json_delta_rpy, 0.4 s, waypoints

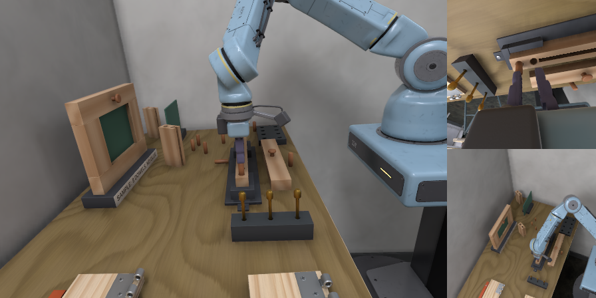R 504 150 96, 0 0 -100, 0 -100 0, 21. Base. Camera 484 676 328, 10 -92 -37, -99 -7 -9

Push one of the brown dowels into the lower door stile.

{"arm": {"position": {"x": -0.8, "y": -0.8, "z": -23.0}, "rotation": {"roll": -0.1, "pitch": 0.1, "yaw": -0.1}}}
